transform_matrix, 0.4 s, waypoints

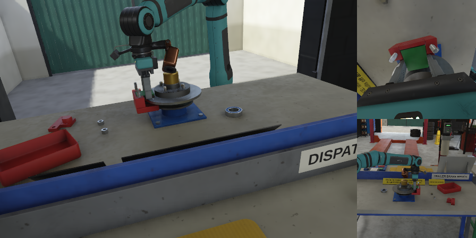R 371 -524 96, 0 0 -100, -98 21 0, 53. Camera 1168 -785 371, -82 38 -42, 45 89 -8
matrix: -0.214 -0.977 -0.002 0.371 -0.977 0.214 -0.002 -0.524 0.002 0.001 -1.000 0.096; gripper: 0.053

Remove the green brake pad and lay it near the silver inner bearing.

matrix: -0.213 -0.977 -0.003 0.371 -0.977 0.213 -0.001 -0.525 0.001 0.003 -1.000 0.104; gripper: 0.043
